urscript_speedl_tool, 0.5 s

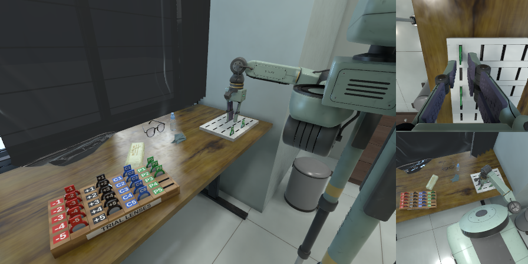R 179 340 851, 0 100 -1, -77 0 64, 18. Base. Camera 451, 1 44 90, 100 -2 0

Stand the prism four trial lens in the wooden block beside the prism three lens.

speedl(in_tool([-0.209, -0.005, 0.020, -0.01, 0.00, -0.02]), a=5)
rq_move(217)
set_base([0.000, 0.000, 0.000])
